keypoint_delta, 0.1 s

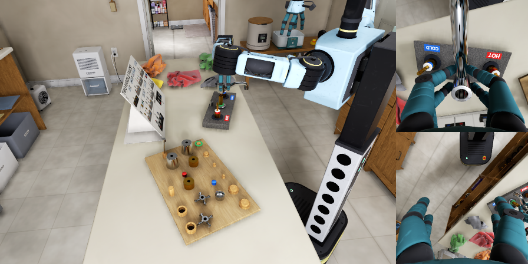R 451 399 1337, 0 100 0, -70 0 -71, 112, tips 19 -66 131, 19 66 131, -19 66 131, -19 -66 131. L 111 618 1180, 2 100 0, -12 0 -99, 13, tips 19 13 130, 19 -16 130, -19 -23 130, -19 23 131. Base. Camera 767, -2 61 80, 100 4 0

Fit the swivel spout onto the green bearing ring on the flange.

R500500500500500500500500500 L498514498505499513502499488t499484493i501527486m501527489r501473489 B500500500
